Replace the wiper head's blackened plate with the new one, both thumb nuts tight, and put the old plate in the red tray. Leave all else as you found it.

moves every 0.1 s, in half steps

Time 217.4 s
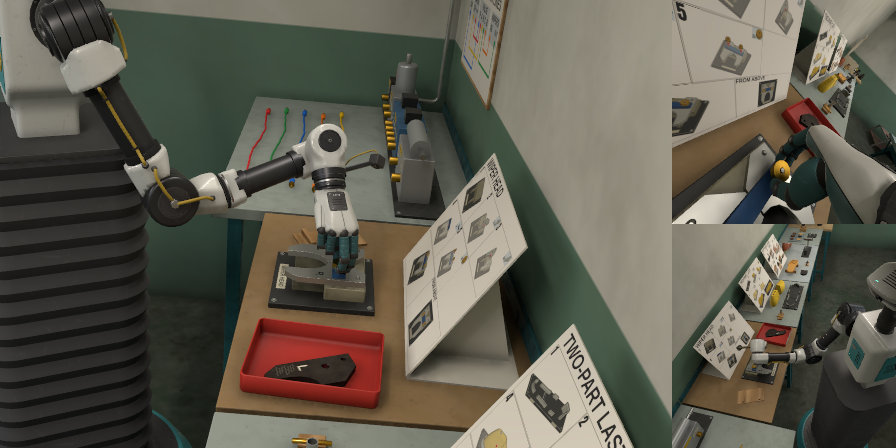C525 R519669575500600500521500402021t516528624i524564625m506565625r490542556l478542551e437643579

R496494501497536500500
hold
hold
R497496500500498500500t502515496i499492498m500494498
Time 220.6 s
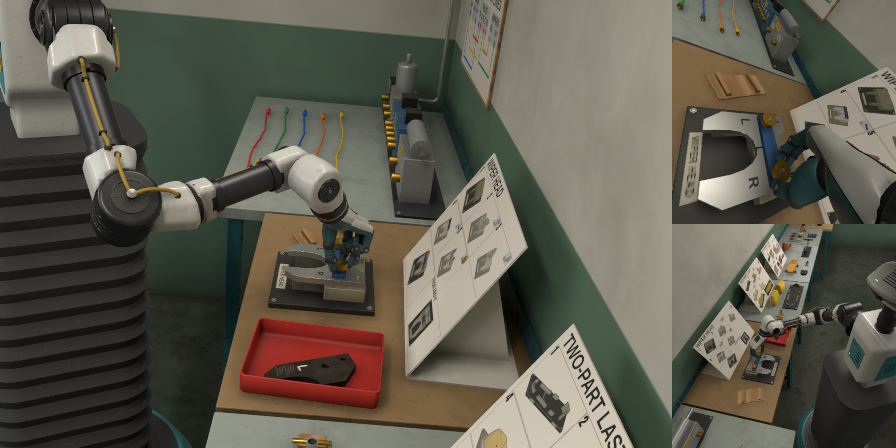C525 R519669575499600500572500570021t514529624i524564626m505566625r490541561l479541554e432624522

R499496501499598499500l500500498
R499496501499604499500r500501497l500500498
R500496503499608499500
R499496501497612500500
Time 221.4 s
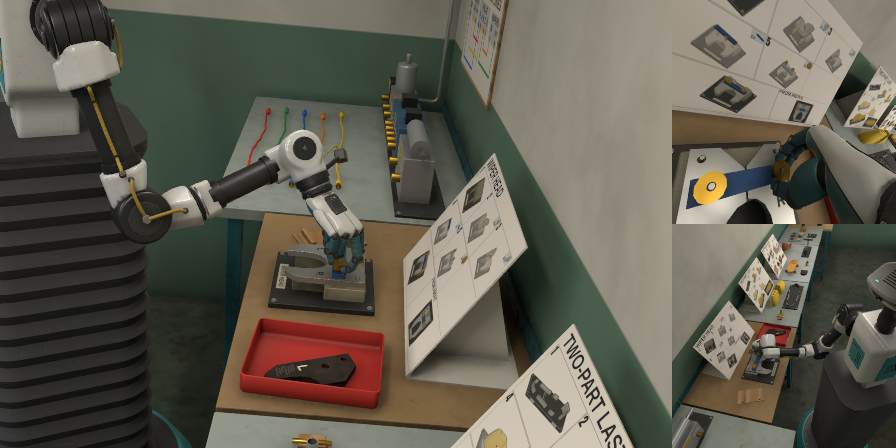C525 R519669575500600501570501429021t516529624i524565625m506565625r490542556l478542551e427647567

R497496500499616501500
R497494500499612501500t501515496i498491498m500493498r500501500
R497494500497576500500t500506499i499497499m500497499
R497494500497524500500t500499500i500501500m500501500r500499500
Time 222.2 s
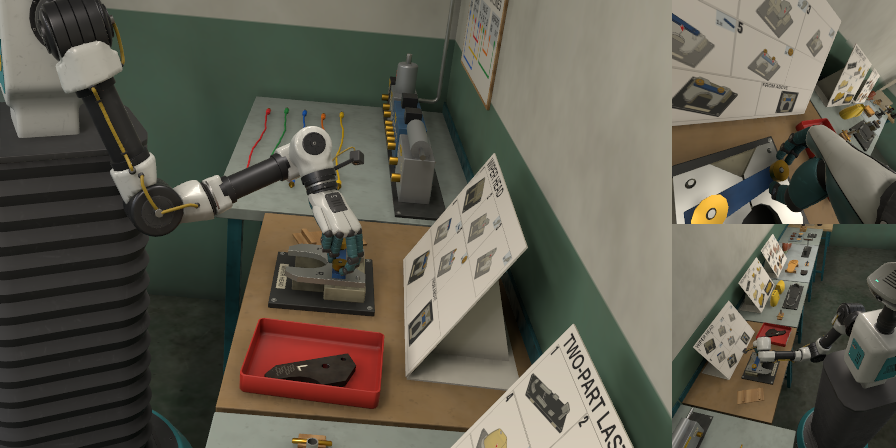C525 R519669574499600500567500425034t516523624i524571626m506572625r490540557l478541553e431646574

R499496501501382499500t500496500m500502500r500500505l501498506
R499496501501380499500t500499500r500500504
R498496504501380499500l500500503
R498496504501382499500i499500500r500500502l500500502
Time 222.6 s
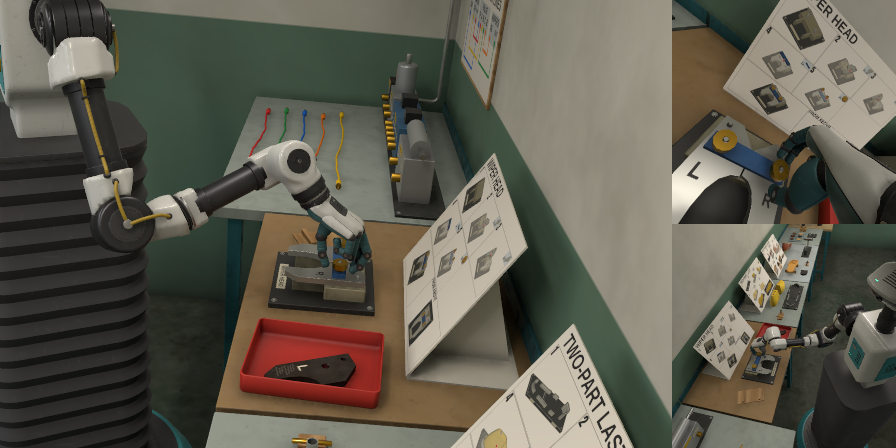C525 R519669574499600499600501498037t515520624i524573626m506573625r490540563l479540557e424644548

R498496504501386499500r500500502l500500502
R498494504503392500500
R498494504503398500500r500500502
R498496504503406500500
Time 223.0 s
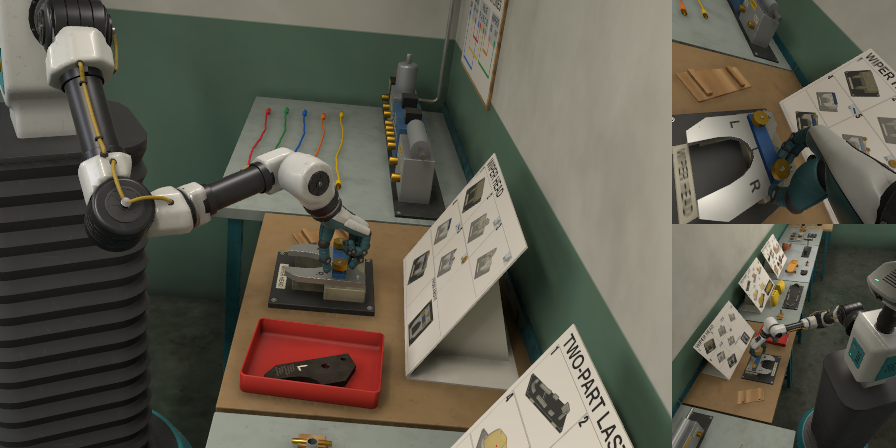C525 R519669574500600498575501566037t515521624i523573626m506573625r490540565l479539559e429628525

R501496504503408500500t500506500i500494500m500494500
R501494504503408500500t500502500i500497500m500499500
R500494503503408500500t500508499i500496499m500496499r500500499l500500499
R498494504503424500500t501515496i500493498m500493497r500500497l500500497
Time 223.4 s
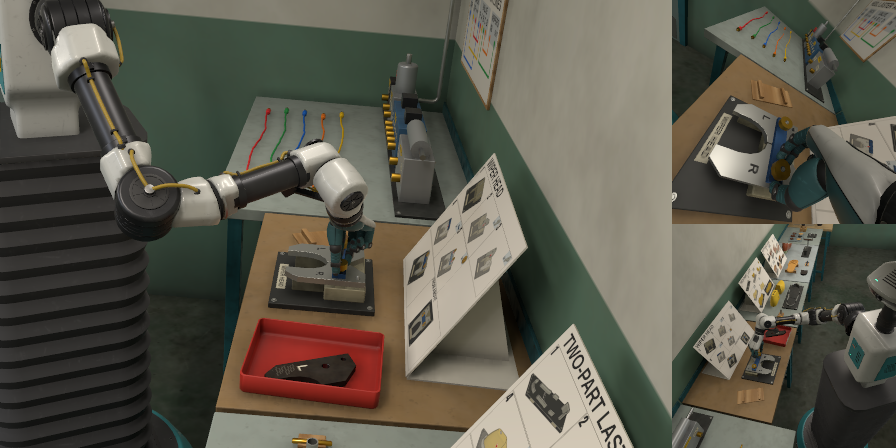C525 R519669574500600499521501598027t515526624i523568625m506569625r490540565l479540559e440623526

R497494506503456500500t500504500i500495500m500495500r500500501l500500501
R498496504501504501500t499496501i500500501m500500501
R497496503500552500500t499505499i499500500m501500500r500500501l501500501
R497498500500582500500t500515496i499497499m500496498r500500497l500500497
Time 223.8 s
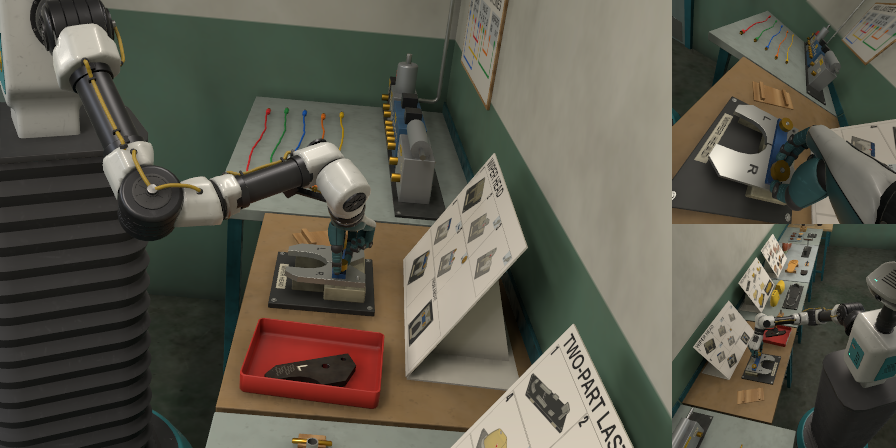C525 R519669574500600499533501595024t515527624i523567625m506567625r490540565l479539559e440623526

R496496501500592500500t502520494i499493498m500493497l501500497
R498496504501592499500t502513496i500494498r500500497
R500496506500594497500t502514496i499492498m500491497r500500497l501501498
R500496503499598499500l500500498
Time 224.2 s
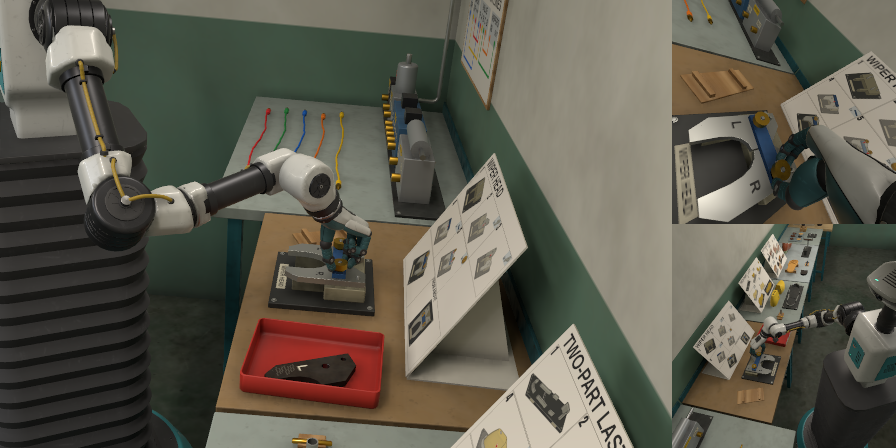C525 R519669574500600500584500555022t515530624i523566625m507567625r491540561l479540556e429627524

R500496503499602499500t502517495i499491498m499490497r500500497l500500498
R500496503499608499500r499500497l500500498
R501496501499612499500
R500496500499614501500r500501498l500501498
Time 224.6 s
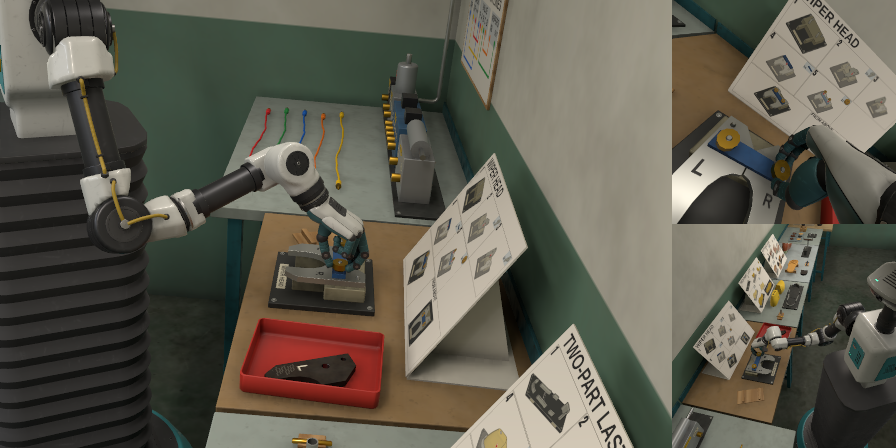C525 R519669575500600501598500482021t515529624i524565625m506566625r490540558l479540553e423643545

R500496500499618501500
R500496500497618503500
R499496501496618501500t501512497i499495499m500494498r499501499l500501498
R499496501497620500500t501514496i499494498
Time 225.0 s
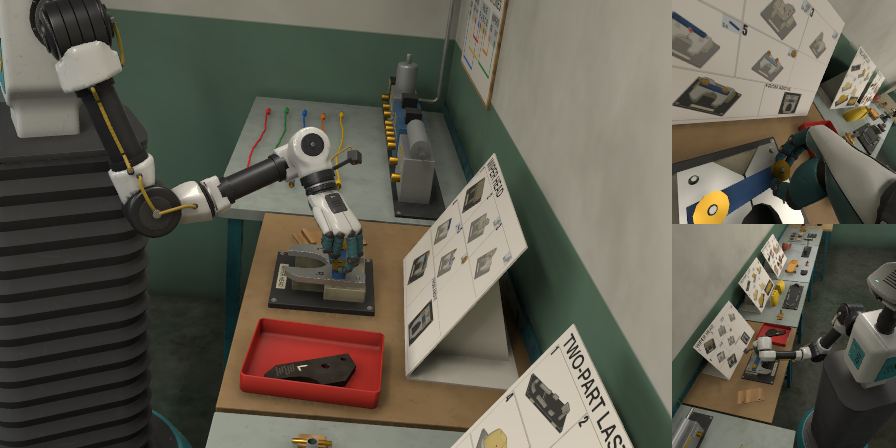C525 R519669575500600500553500415021t515529624i524565625m506565625r490541557l478541551e431646573

R497496500497612500500t501512497i499495499
R497494500499572501500t501514496i499495498r500501499
R497494500499528501500
Rt501513497r500501499
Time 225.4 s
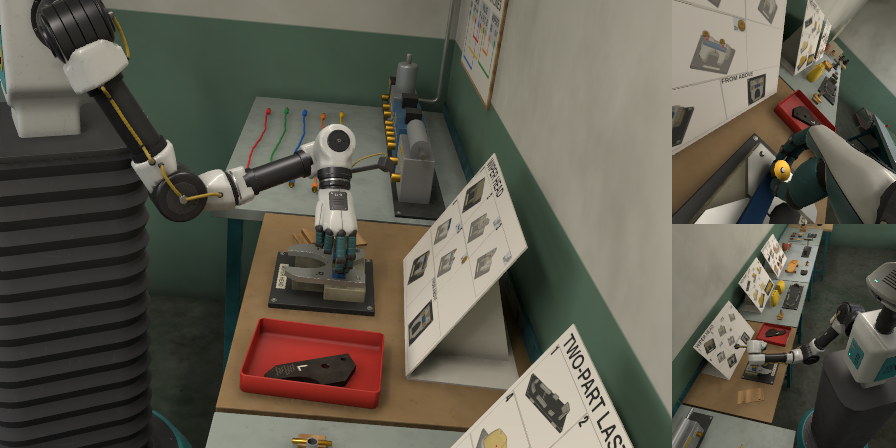C525 R519669575499600500513500401022t515528624i524565625m506565625r490542556l478542551e440642582

Rt501515496
Rt501517495i499493498m500492497
Rt500509498i499497499m500496498
R497496500500498500500t500499500i500501500m499500500
R497496500500474500500t500498500i500502500m500502500
R497496500501436499500t500496500i500504500m500504500
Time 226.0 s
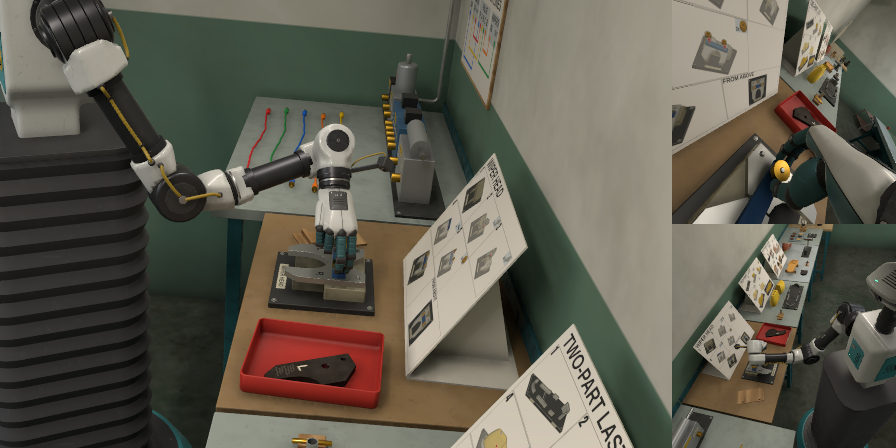C525 R520669575499600500519500402025t515526624i524566625m506566625r490543556l478542551e439642581

R497496500501408499500t500494500i500506500m500506500r500499502l500499501
R496496498500398500500t499494500m500505500r500498506l501498505
R497496500500398500500t500497500r500499505l500499504
R499498501501398499500t500499500r500499503l501498504
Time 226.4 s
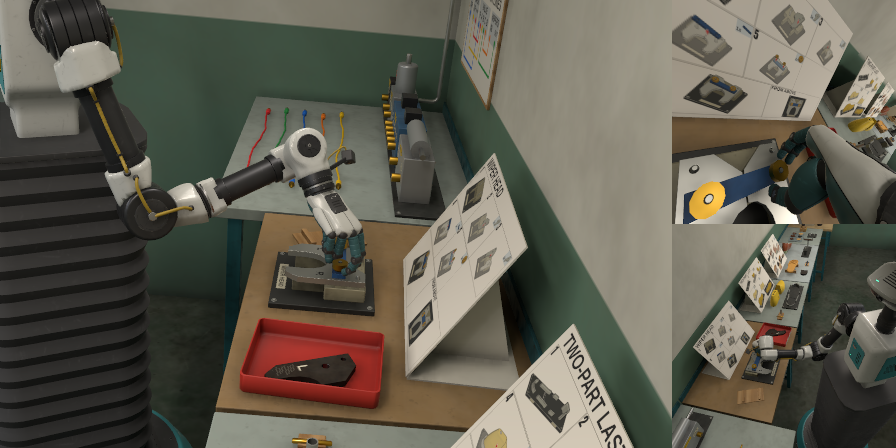C525 R519669574499600500575501434036t515521624i524572625m506572625r490541560l478540554e428647568

R498496504501394499500r500500502l500499504
R498496504501396499500r500500502l501499504
R498496504501396499500r500500502l500501503
R498496504503398500500r500500502l501500502
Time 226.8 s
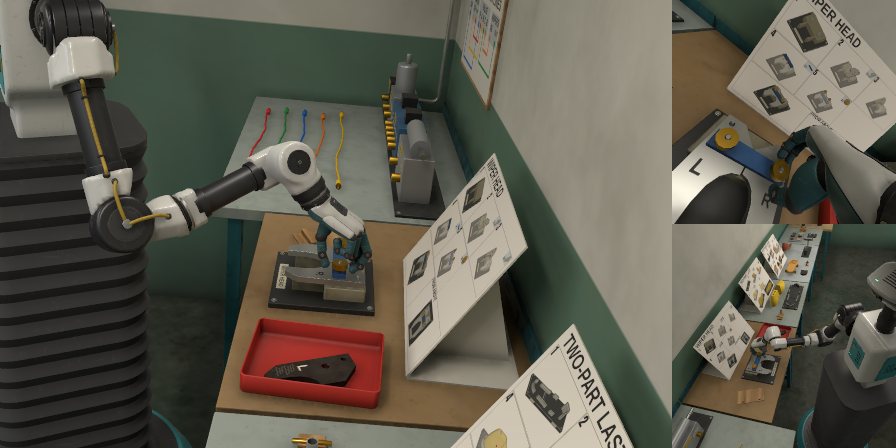C525 R519669574499600499600501501037t515521624i524572625m506572625r490541563l479539558e424642543

R497496503503398500500r500500502l500500501
R497496503503400500500r500500502
R498496504503402500500t500511500i500491500m500490500
R501494504503406500500t500512500i500490500m500489500
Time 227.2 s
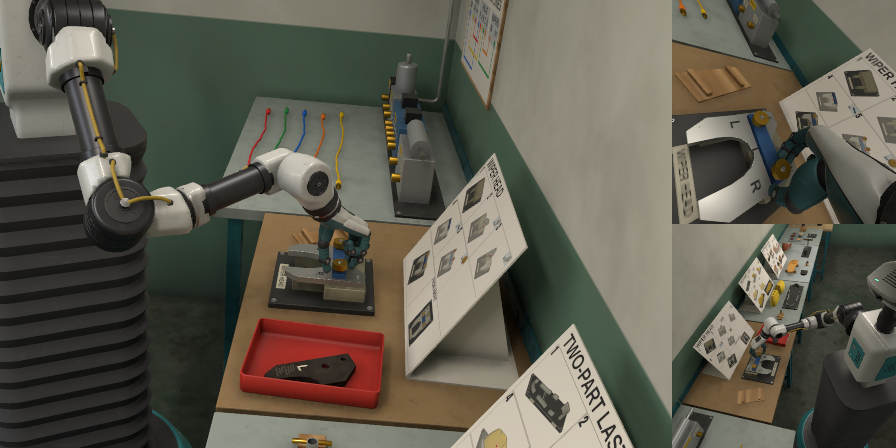C525 R519669574500600498581501559036t515521624i524572625m506572625r490541565l478539560e430627524

R501494504503418500500i500490500m500493500r500500501
R500496503503448500500t500500499i500503500m500501499
R499496501503476500500t500508497i499501499m500498498r500500498l501501498
Rt501516494i499497498m500495497r500500497
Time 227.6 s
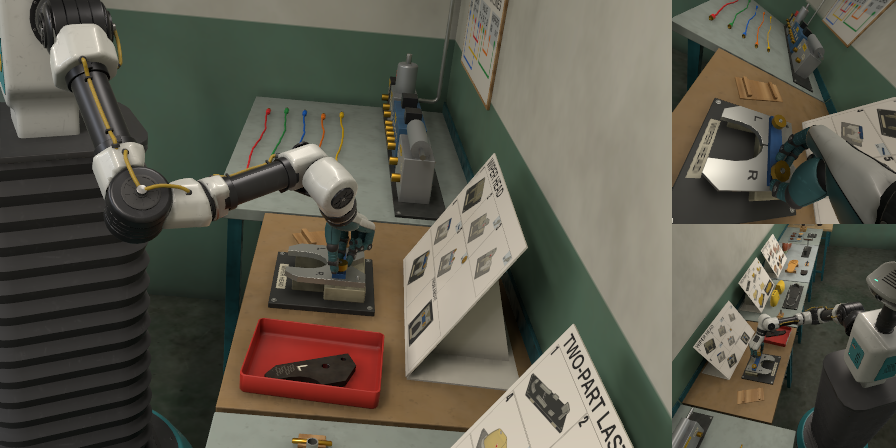C525 R519669574500600500543500590024t516528624i524567625m506567625r490541566l479539559e436623523

Ri499495498m500494497l501500497
Rt501517495i499491498m500490496r500500497l501500498
Rr500500497l500500498
Rm500490497l500500498
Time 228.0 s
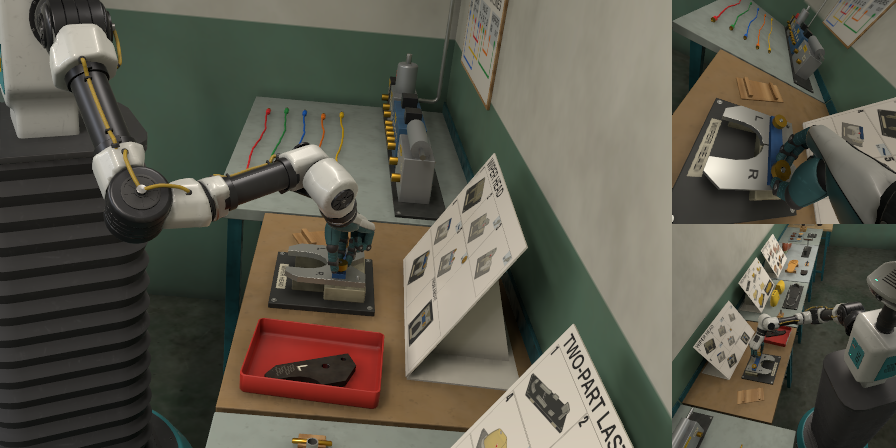C525 R519669574500600500543500590021t516529624i523565625m506566624r490541561l479540556e436622523

R500496503499522501500t502527490i498488497m499486495r500500497l500500498
R499496501500556500500t502531487i498487496m499484494l500501498
R499496501500582500500t502533486i498486495m499483493r500501497l500501498
R499496501499590499500i498485495l500501498
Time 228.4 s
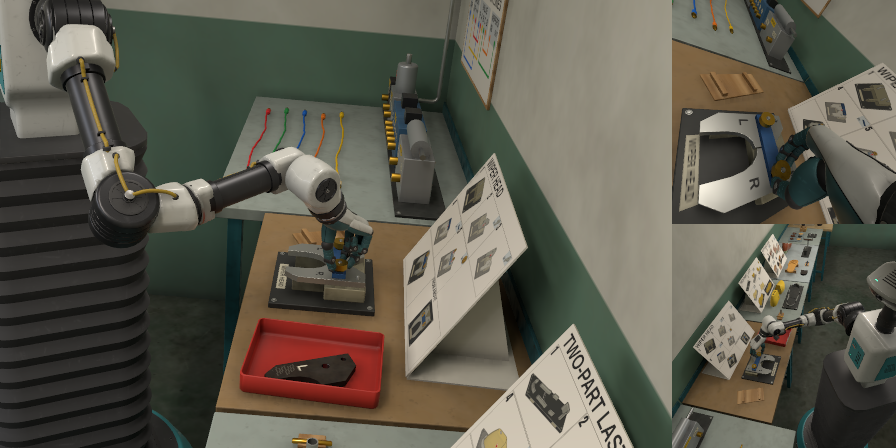C525 R519669575499600500575500566019t516530624i523564625m505565625r490541558l478541553e431625522

R500496503499594499500r500501498l500501498
R501496501499596499500
R500496500499598499500
R500496500497598500500r499501499
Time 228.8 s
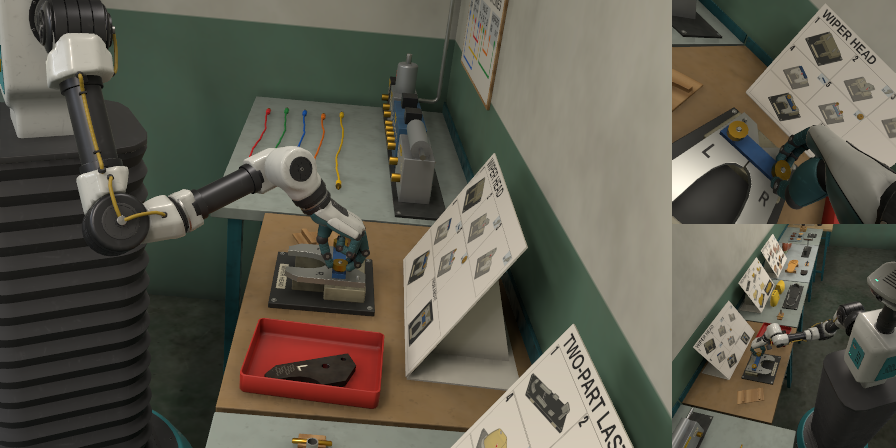C525 R519669575500600501600500504019t516530624i523565625m505565625r490542557l478541551e424639538

R500496500499600501500
R500496500499600501500
R499496499497584500500
R499494499497548500500
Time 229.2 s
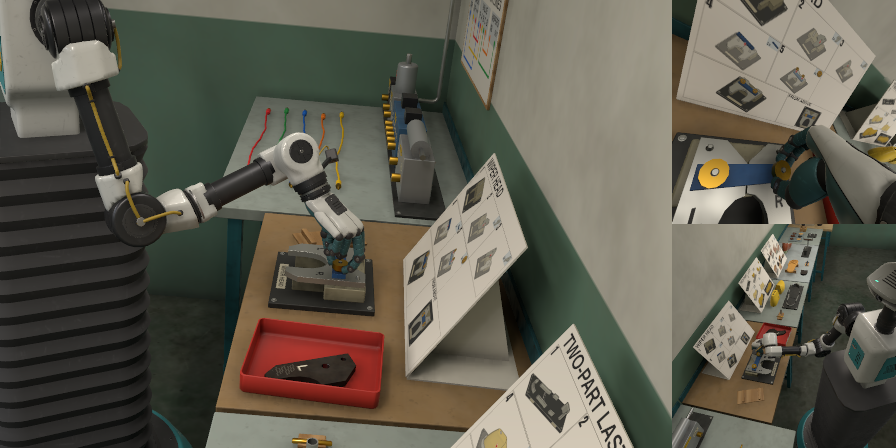C525 R519669575500600501586501448019t516530624i523564625m505565625r490542556l478541551e426647563

hold
hold
R497496497499544501500
R497496497499582501500
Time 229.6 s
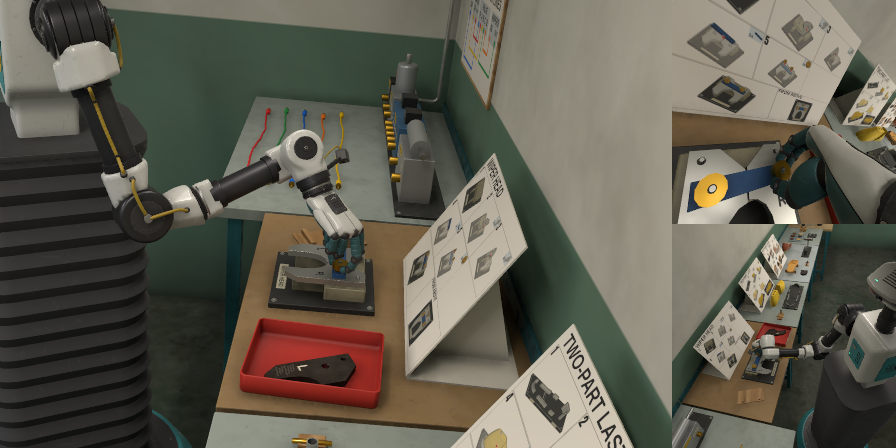C525 R519669575500600501569501428019t516530624i523564625m505565625r490542556l478541551e428647568

R497494500497568500500
hold
hold
hold
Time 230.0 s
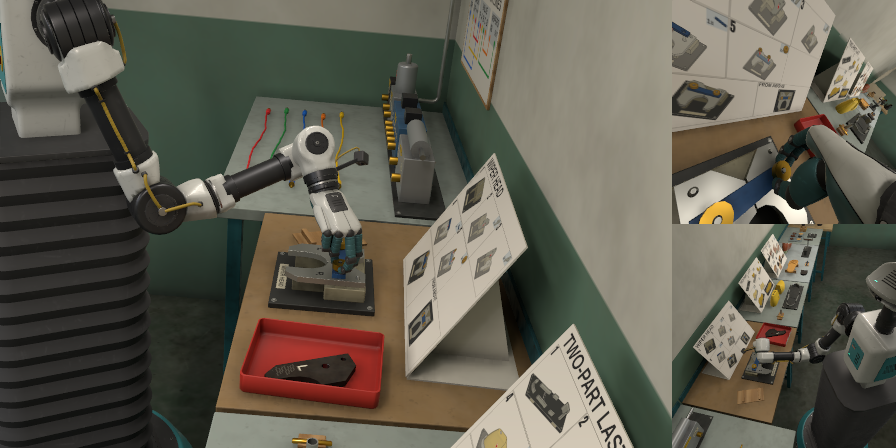C525 R520669575500600500553500415019t514530624i523564625m505566625r490542556l478541551e432646575

R494496497500544500500
R494496497499582501500
R496496498499568501500
R493494498499530501500
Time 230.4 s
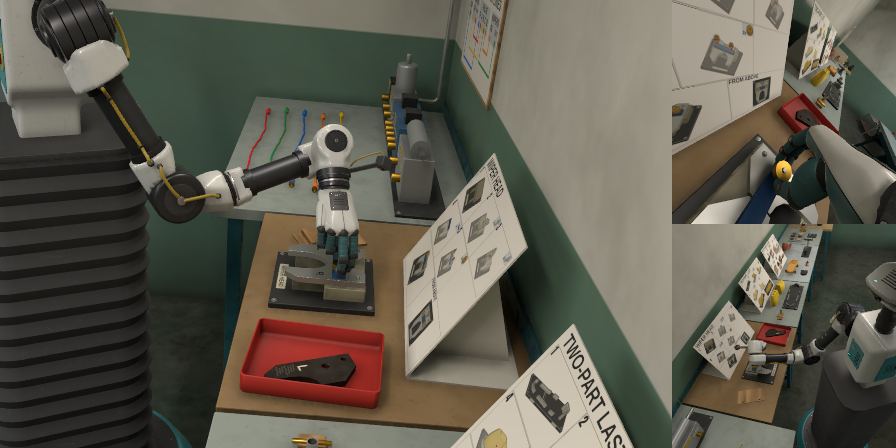C525 R520669575500600500517500401019t511530623i523563625m506567626r490542556l478541551e439642582

Rt508532487i498487495m500480491r500501499
hold
hold
Rt504517495i498494498m499490496
R493496498501498501500t499500500i499500500m499500500r500499500
